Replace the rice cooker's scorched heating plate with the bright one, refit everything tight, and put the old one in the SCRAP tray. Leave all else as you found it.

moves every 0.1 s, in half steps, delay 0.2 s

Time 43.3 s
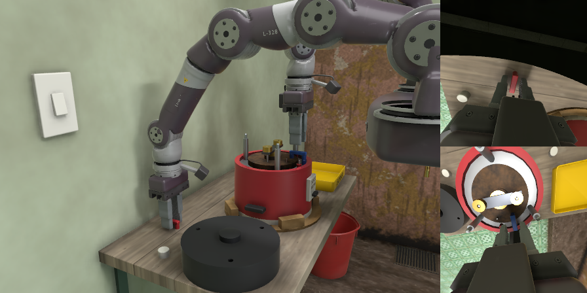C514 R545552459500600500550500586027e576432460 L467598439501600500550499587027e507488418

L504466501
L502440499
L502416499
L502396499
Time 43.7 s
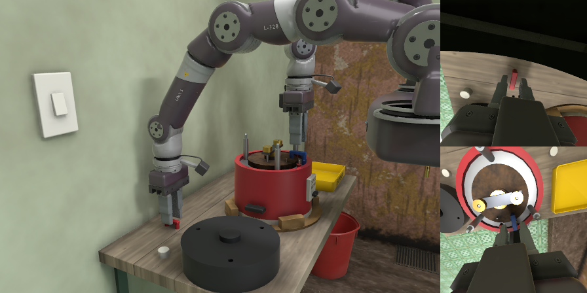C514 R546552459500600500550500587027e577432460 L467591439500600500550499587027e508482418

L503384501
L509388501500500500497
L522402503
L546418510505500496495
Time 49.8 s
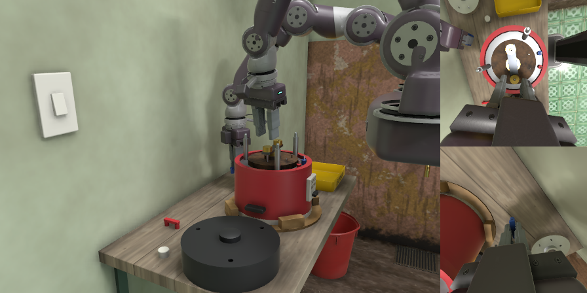C514 R508588505501600499452501588010e551480490 L527547455509599514555507417031e549433416

R503526497 L499502496486570515500
R501512497 L501500497489554510500
L501500497493536504500
L499500498496518501500
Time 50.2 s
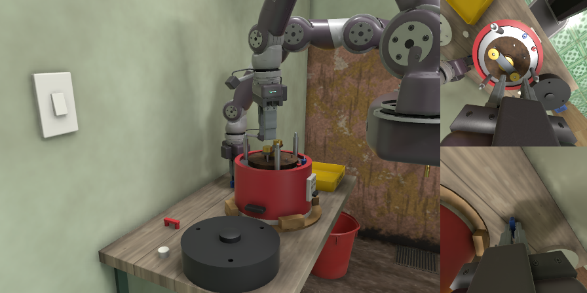C514 R508596505500600500450500587010e550485490 L527547454502600504509503400034e551434418

L499500498498506501500
hold
hold
hold
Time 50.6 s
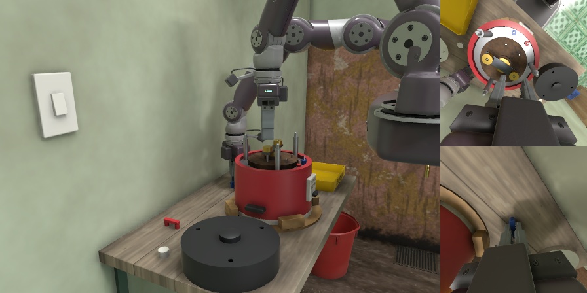C514 R508596505500600500450500587010e550485490 L527547454500600500491500400034e551434419

L503518497
L503534497
L501538497
L502530499
L502516499
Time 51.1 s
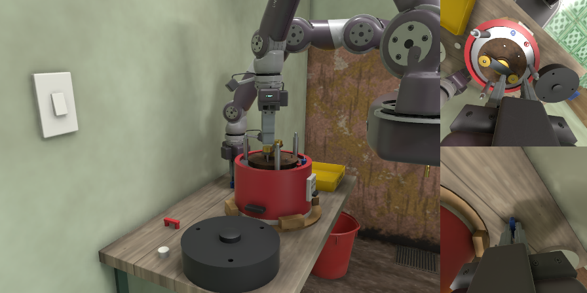C514 R508596505500600500450500587010e550485490 L527552454501600500492500400034e549438422

hold
hold
R501504497500500500517 L501498497501500502466
hold
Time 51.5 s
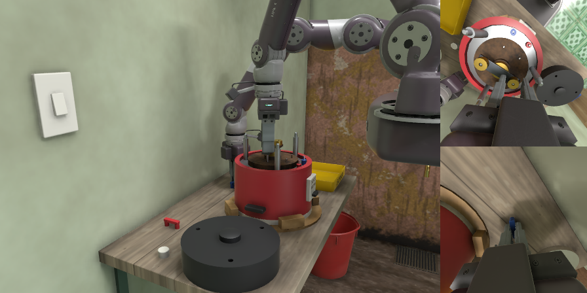C514 R508596505500600500450500587010e550485490 L527555454500600500492500400034e548439423

hold
R502498499
R502494499 L502500499500494500500
R502480499 L502500499499456498500
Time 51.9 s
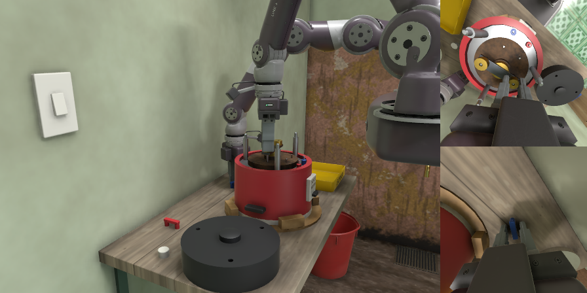C514 R508596505500600500450500587027e550486490 L527555454500600500492500400021e549439423

R501466497 L502500499499414498500
R502460499 L502500499500394500500
R502464499 L502500499500390500500
R502478499 L502500499502390499500
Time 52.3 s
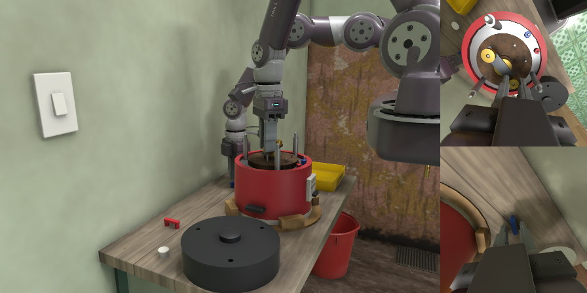C514 R508592505500600500450500587027e550482490 L527555454500600500531500405021e549439423

L501500497502390499500
L501500497502390499500
L501500497499390498500
L501500497499392498500
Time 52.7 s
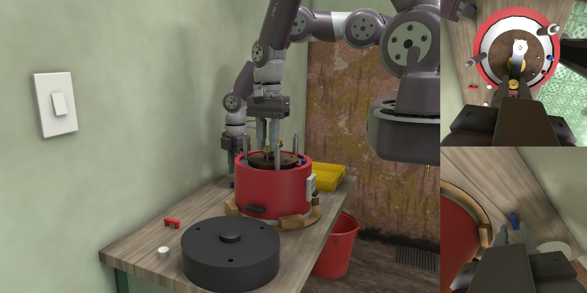C514 R508588505500600500450500587027e551478489 L527555454500600500590500457021e549439423

L502500499502392499500
L502500499502390499500
L502500499502390499500
L502500499501390497500
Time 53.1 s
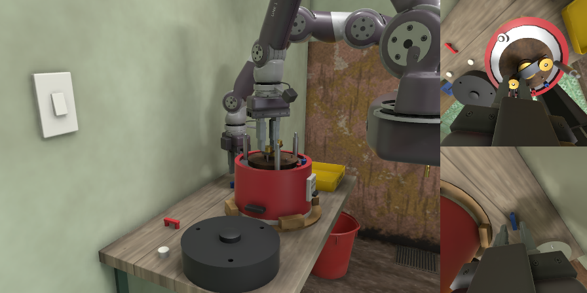C514 R508588505500600500450500587027e551478489 L527555454500600500590500543021e549439423

L502500499501390497500
L504500499502392499500
L504500499502392499500
L504500499502390499500
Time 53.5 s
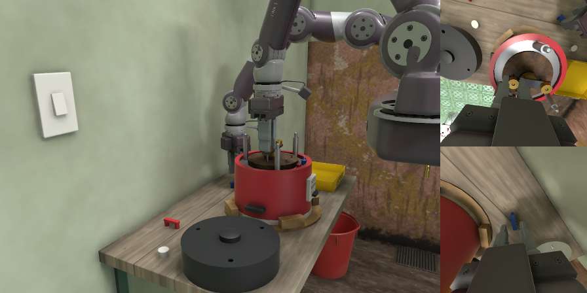C514 R508588505500600500450500587027e551478489 L527555454500600500532500595021e549439423

L504500499502390499500
L502500499502390499500
L502500499502390499500
L502500499502392499500
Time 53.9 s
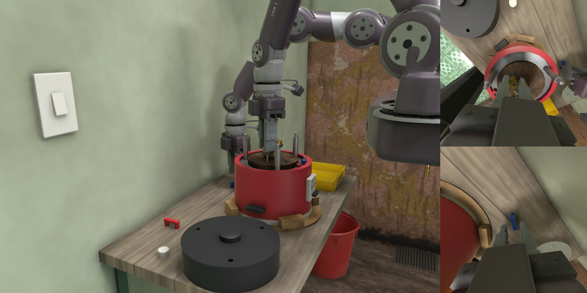C514 R508588505500600500450500587027e551478489 L527555453500600500455500589021e549439423

L502500499502392499500
L502500499502390499500
L502500499502398499500
L502500499500434500500
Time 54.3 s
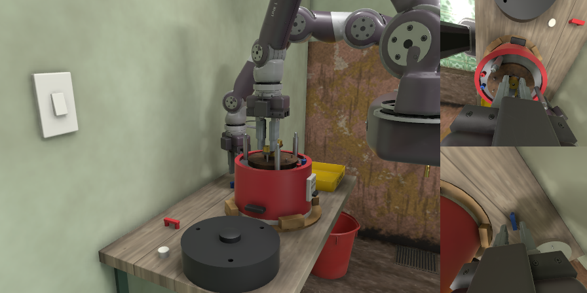C514 R508588505500600500450500587027e551478489 L527555453500600500405500530021e549439423

hold
hold
hold
L502500499500500500511
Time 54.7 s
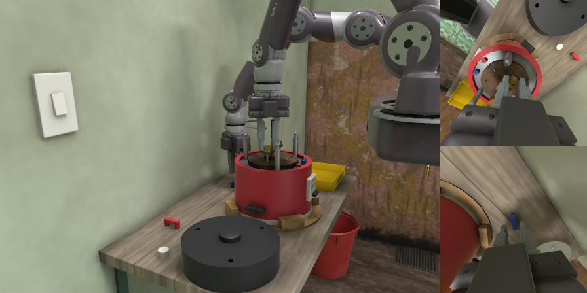C514 R508588505500600500450500587027e551478489 L527555453500600500400500501021e549439423

hold
hold
hold
L502498499500526500500
L502498499501570502500
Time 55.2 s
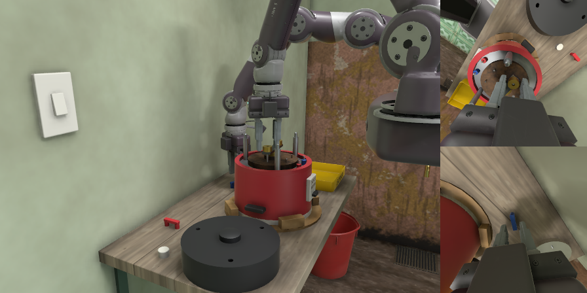C514 R508588505500600500450500587027e551478489 L527555453500600499400500501032e549439423

L502498499501602502500
L501498497500614500500
L501498497500616500500
L502498499500614500500
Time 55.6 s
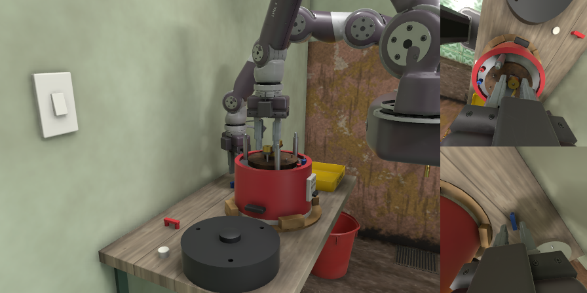C514 R508588505500600500450500587027e551478489 L527555454499600500414500552032e549439423

L502498499498614501500
L502498499498616501500
L502498499500616500500
Re502502499 L501500497500614500500e494498506
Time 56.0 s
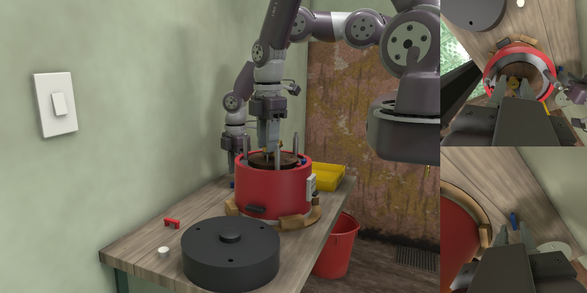C514 R508588505500600500450500587027e551478489 L527555454500600500471500596032e549439423

L501500497500614500500
L502498499500614500500
L502498499501614502500
L502498499501614502500
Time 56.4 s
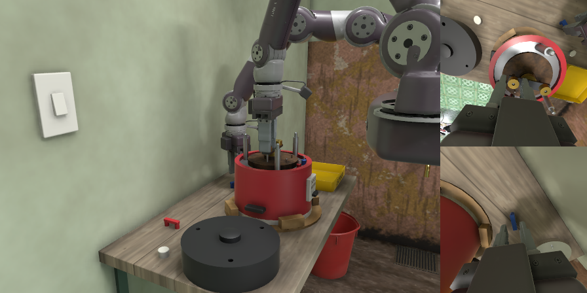C514 R508588505500600500450500587027e551479489 L527555454500600500560500580032e548438423

L501498497498616501500
L501498497498616501500
L502498499501614502500
L502498499501614502500
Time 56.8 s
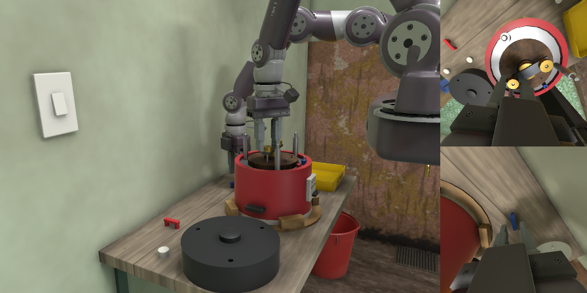C514 R508588505500600500450500587027e551478489 L527555453500600500600500508032e548438423

L502500499500614500500
L502500499498616501500
L501498497501616502500
L501498497501614502500
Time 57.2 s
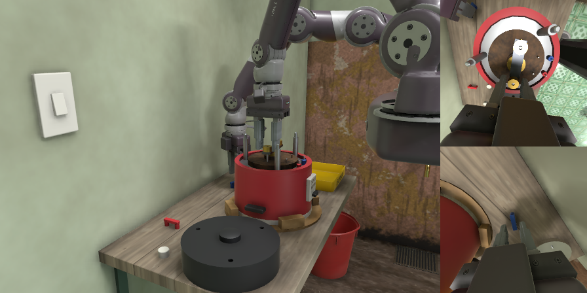C514 R508588505500600500450500587027e551478489 L527555454501600500573500432032e548439423

L501498497500614500500
L502498499498614501500
L502498499500614500500
L502500499501616502500
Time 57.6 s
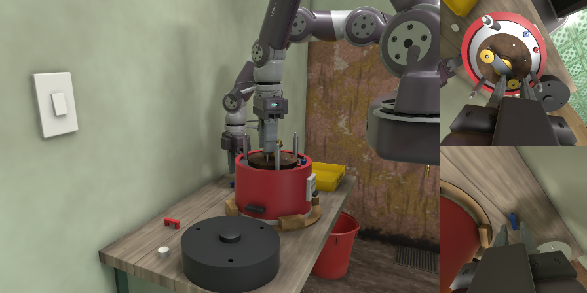C514 R508588505500600500450500587027e551478489 L527555453501600500498500400032e548438423

L501500497501590502500
L503498497500546500500
hold
L502498499
